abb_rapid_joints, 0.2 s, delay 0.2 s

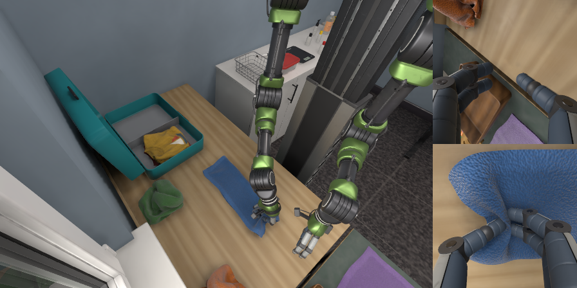R joints -44 12 65 33 -54 120, 399 155 20, 0 -3 -100, 0 -100 3, 0, tips 0 -7 140, 12 11 145, -12 11 145. L joints 20 -16 113 4 -101 -1, 420 327 126, 58 13 -80, -75 -30 -59, 30, tips 0 24 145, 12 -23 147, -12 -23 146. Torso joints 752. Base. Camera 803 308 942, -41 -49 -77, -79 61 3
T_ROB_R: MoveAbsJ [-44.5,12.5,65.2,33.0,-53.5,120.3], vmax, fine, tool0;
T_ROB_R: g_MoveTo 0.4;
T_ROB_R: Set_thumb [0.0,-6.6,140.0];
T_ROB_R: Set_index [11.5,10.9,144.8];
T_ROB_R: Set_middle [-11.5,11.1,144.7];
T_ROB_L: MoveAbsJ [20.4,-15.6,112.7,4.3,-100.7,-1.1], vmax, fine, tool0;
T_ROB_L: g_MoveTo 29.8;
T_ROB_L: Set_thumb [0.0,23.7,145.4];
T_ROB_L: Set_index [11.5,-23.1,146.7];
T_ROB_L: Set_middle [-11.5,-23.2,146.3];
Set_torso [752.2];
Set_base [0.0,0.0,0.0];

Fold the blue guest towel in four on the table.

T_ROB_R: MoveAbsJ [-43.7,5.8,79.4,30.6,-56.7,121.9], vmax, fine, tool0;
T_ROB_R: g_MoveTo 0.0;
T_ROB_R: Set_thumb [0.0,14.3,128.0];
T_ROB_R: Set_index [11.5,-10.0,133.8];
T_ROB_R: Set_middle [-11.5,-9.1,134.7];
T_ROB_L: MoveAbsJ [20.4,-15.7,112.8,4.3,-100.7,-1.1], vmax, fine, tool0;
T_ROB_L: Set_thumb [0.0,23.9,145.6];
T_ROB_L: Set_middle [-11.5,-23.3,146.3];
